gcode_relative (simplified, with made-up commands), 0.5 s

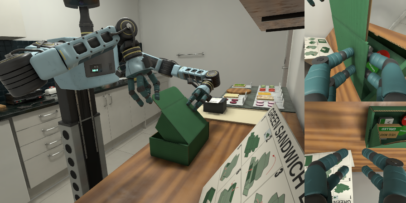R 492 -174 1105, 33 0 -94, 1 100 0, 23, tips 19 -20 131, 19 20 131, -19 20 131, -19 -21 131. L 538 83 1009, -20 -88 -43, -65 44 -62, 2, tips 19 10 128, 19 -8 128, -19 -5 128, -19 12 129. Base. Camera 808 -658 1247, -51 82 -25, 85 52 -6

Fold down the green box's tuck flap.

T1 G91 G1 X-19.4 Y134.3 Z4.2 A-0.4 B4.8 C-0.3 S23.2
T2 G91 G1 X0.0 Y0.6 Z0.0 A0.0 B0.0 C0.0 S0.0
T2 M100 (ring) 0.0 -0.3 -1.6
